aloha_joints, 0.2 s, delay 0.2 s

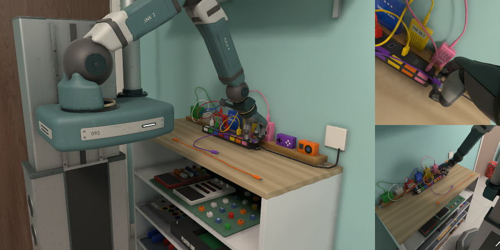R joints -89 50 101 -9 9, 47 604 28, -9 1 -100, 13 99 0, 4, tips 18 33 106, 19 60 108, 7 45 63. Torso joints 712. Base. Camera 817 -266 376, -78 58 -24, 59 81 1
[-1.559, 0.869, 1.769, -0.149, 0.154, 0.04, 0.018, 0.033, 0.106, 0.019, 0.060, 0.108, 0.007, 0.045, 0.063, 0.712, 0.000, 0.000, 0.000]

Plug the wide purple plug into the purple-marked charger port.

[-1.557, 0.881, 1.767, -0.159, 0.152, 0.00, 0.018, 0.037, 0.105, 0.020, 0.053, 0.104, 0.007, 0.045, 0.063, 0.712, 0.000, 0.000, 0.000]
